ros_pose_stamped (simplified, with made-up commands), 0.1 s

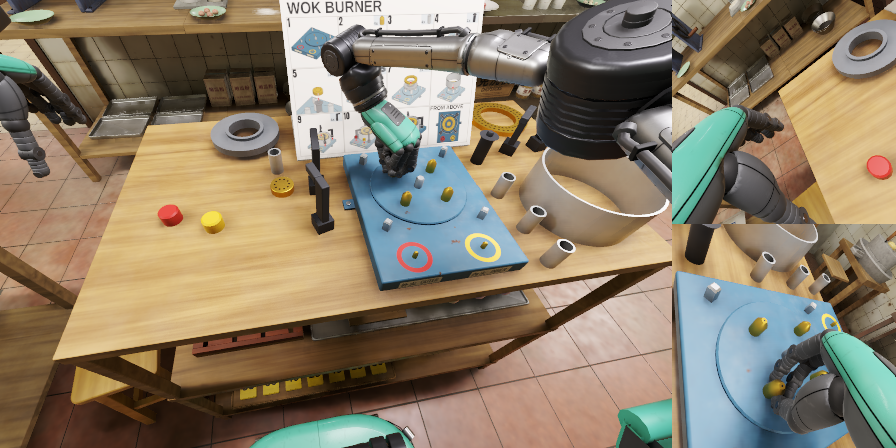R 560 -206 53, -2 0 -100, -64 -77 1, 3, tips 13 37 123, 26 61 125, 5 50 120, -10 43 56, -22 41 51. L 542 298 178, 0 0 -100, -100 -2 0, 96, tips 15 12 123, 21 -106 124, 4 -106 125, -13 -107 122, -28 -104 102. Base. Head -10 42. Camera 147 -14 424, 61 -13 -78, -17 -99 3
right_pose: {position: {x: 0.5602, y: -0.2058, z: 0.0533}, orientation: {x: 0.941, y: -0.339, z: -0.007, w: 0.004}}
right_gripper: {position: 0.0030}
right_thumb: {thumb_x: 0.0133, thumb_y: 0.0373, thumb_z: 0.1229}
right_index: {index_x: 0.0257, index_y: 0.0607, index_z: 0.1253}
right_middle: {middle_x: 0.0055, middle_y: 0.0499, middle_z: 0.1202}
right_ring: {ring_x: -0.0101, ring_y: 0.0429, ring_z: 0.0557}
right_little: {little_x: -0.0218, little_y: 0.0414, little_z: 0.0507}
left_pose: {position: {x: 0.5422, y: 0.2980, z: 0.1784}, orientation: {x: 0.712, y: -0.702, z: 0.001, w: 0.001}}
left_gripper: {position: 0.0960}
left_thumb: {thumb_x: 0.0151, thumb_y: 0.0120, thumb_z: 0.1231}
left_index: {index_x: 0.0211, index_y: -0.1057, index_z: 0.1242}
left_middle: {middle_x: 0.0040, middle_y: -0.1062, middle_z: 0.1253}
left_ring: {ring_x: -0.0125, ring_y: -0.1069, ring_z: 0.1216}
left_little: {little_x: -0.0281, little_y: -0.1044, little_z: 0.1022}
base: {forward: 0.0000, left: 0.0000, turn_left: 0.000}
head: {pan: -0.171, tilt: 0.741}

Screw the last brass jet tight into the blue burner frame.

right_pose: {position: {x: 0.5621, y: -0.2080, z: 0.0529}, orientation: {x: 0.940, y: -0.340, z: -0.007, w: 0.003}}
right_gripper: {position: 0.0000}
right_thumb: {thumb_x: 0.0213, thumb_y: 0.0473, thumb_z: 0.1199}
right_index: {index_x: 0.0226, index_y: 0.0507, index_z: 0.1223}
right_middle: {middle_x: 0.0055, middle_y: 0.0493, middle_z: 0.1199}
right_ring: {ring_x: -0.0102, ring_y: 0.0432, ring_z: 0.0556}
right_little: {little_x: -0.0213, little_y: 0.0410, little_z: 0.0511}
base: {forward: -0.0002, left: 0.0000, turn_left: 0.000}
